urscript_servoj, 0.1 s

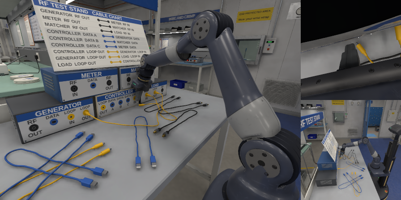R joints 13 41 64 6 55 -15, 664 -115 53, 37 0 -93, 0 -100 0, 0. Torso joints 377. Base. Camera 87 426 319, 63 -71 -33, -74 -67 2
servoj([0.2185, 0.7176, 1.1083, 0.1007, 0.9519, -0.2603])
rq_move(255)
set_torso([0.377])
set_base([0.000, 0.000, 0.0000])

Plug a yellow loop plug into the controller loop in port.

servoj([0.2177, 0.7377, 1.0703, 0.1023, 0.9714, -0.2672])
set_base([0.000, 0.000, 0.0001])
